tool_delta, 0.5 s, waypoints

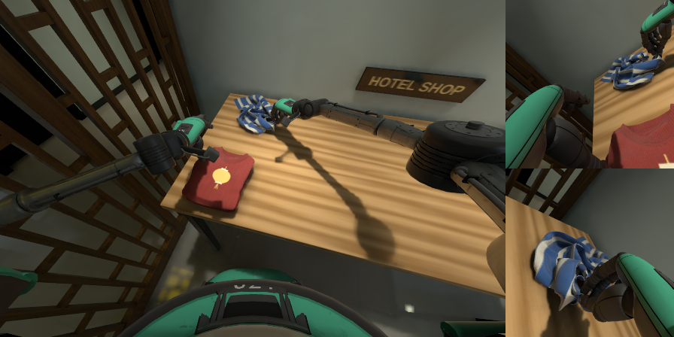R 104 459 599, -13 94 32, -56 -33 76, 0, tips 15 45 123, 22 57 125, 4 54 125, -13 51 122, -28 53 109. L -149 378 388, 5 91 41, -13 41 -90, 96, tips 16 12 123, 21 -102 125, 4 -106 126, -13 -107 122, -28 -104 102. Base. Head 0 48. Camera 1322, 0 80 60, 100 0 0

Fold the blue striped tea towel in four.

R483455423494500514500t503525487i498484493m501493496r500501500l500501500 L501500500t500500500i500497499m500500500r501500500l500500500 B500500500
